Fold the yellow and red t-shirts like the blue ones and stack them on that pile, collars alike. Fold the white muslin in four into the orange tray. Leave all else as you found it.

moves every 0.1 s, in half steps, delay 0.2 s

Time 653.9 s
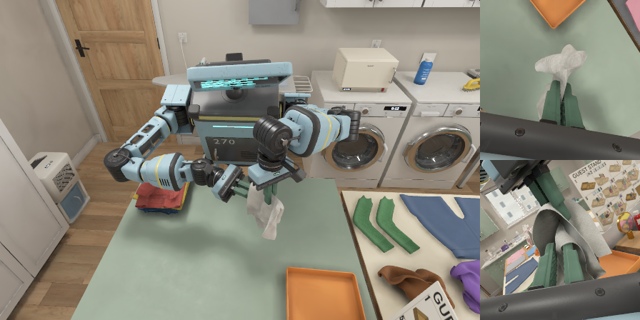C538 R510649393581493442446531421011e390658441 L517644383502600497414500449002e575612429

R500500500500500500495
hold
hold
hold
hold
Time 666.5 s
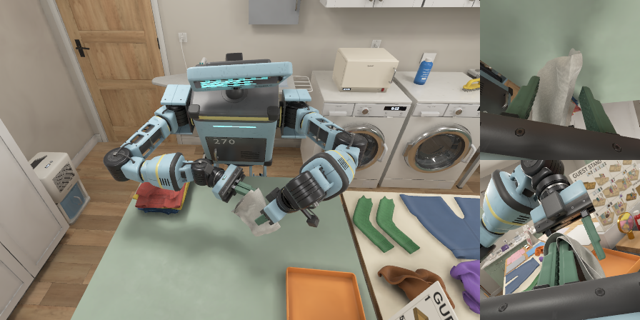C538 R510648392581493442446531421002e390657441 L514664387462585537430500428055e583632425

L502496497502500501480
L502496497
L501496498
hold
L500498500
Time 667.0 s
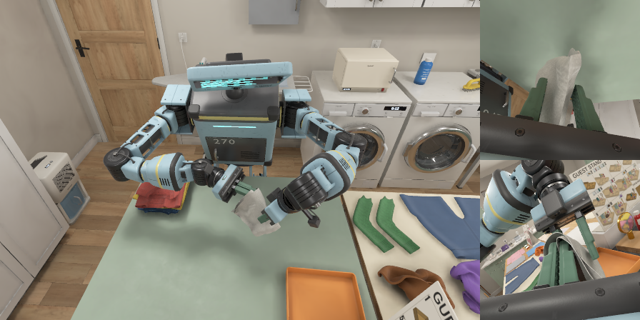C538 R510648392581493442446531421002e390657441 L515663386462585537430500428035e583632425

L500500500498500499491
L500500500
L500500500500500500500
L500500500500500500492
hold
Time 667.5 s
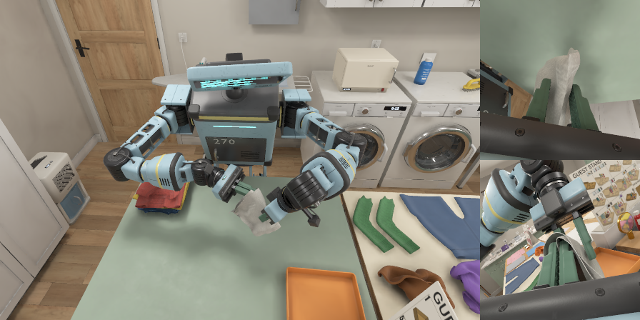C538 R510648392581493442446531421002e390657441 L515663386462585537430500428026e583632425

hold
hold
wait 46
L500500500500500500491
L500500500500500500491
hold
